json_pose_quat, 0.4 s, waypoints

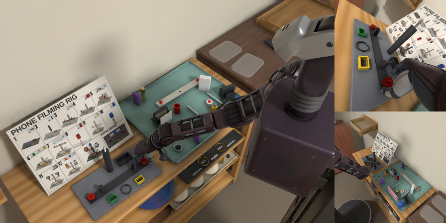R 510 -56 37, 0 1 -100, 93 38 0, 17, tips 13 19 104, 13 60 105, 6 37 59, -8 34 53, -18 34 47. Base. Camera 80 535 1184, 31 -57 -76, -88 -47 -1
{"arm": {"position": [0.510, -0.056, 0.037], "rotation": [0.004, -0.559, -0.829, -0.003], "gripper": 0.017, "thumb": [0.013, 0.019, 0.104], "index": [0.013, 0.060, 0.105], "middle": [0.006, 0.037, 0.059], "ring": [-0.008, 0.034, 0.053], "little": [-0.018, 0.034, 0.047]}, "base": [0.000, 0.000, 0.000]}

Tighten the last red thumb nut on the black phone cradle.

{"arm": {"position": [0.510, -0.057, 0.036], "gripper": 0.004, "thumb": [-0.001, 0.029, 0.105], "index": [0.027, 0.050, 0.105], "middle": [0.006, 0.037, 0.058]}}
